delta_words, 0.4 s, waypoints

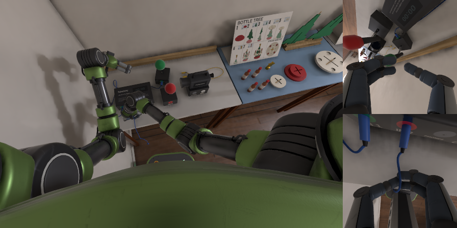R -243 857 315, 0 100 8, 88 -4 48, 0, tips 0 -6 128, 12 3 130, -12 4 130. L -236 618 520, 57 77 30, -68 23 69, 14, tips 0 17 129, 12 -15 131, -12 -14 131. Base. Camera 894, 0 93 37, 100 0 0

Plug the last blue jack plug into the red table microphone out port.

R right 42 up 20 away 3 tipaway 5 ccw 16 tipright 3t500502499i500498499m500498499 L right 0 open 1t500501501i500500500m500500500 B500500500
